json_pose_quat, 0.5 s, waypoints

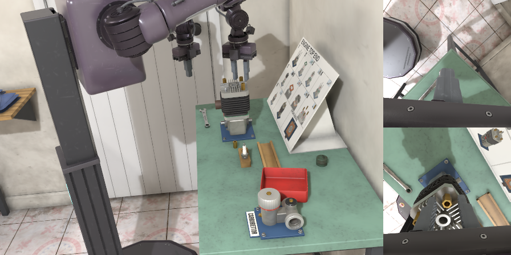R 508 27 207, 0 0 -100, 57 -82 1, 32. L 427 321 151, 0 0 -100, 97 25 0, 0. Base. Camera -166 -1191 755, 31 83 -47, 91 -41 -11
{"right": {"position": [0.508, 0.027, 0.207], "rotation": [0.003, 0.954, 0.300, 0.002], "gripper": 0.032}, "left": {"position": [0.427, 0.321, 0.151], "rotation": [0.001, -0.611, -0.791, 0.000], "gripper": 0.000}, "base": [0.000, 0.000, 0.000]}

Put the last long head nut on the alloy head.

{"right": {"position": [0.513, 0.012, 0.237]}}
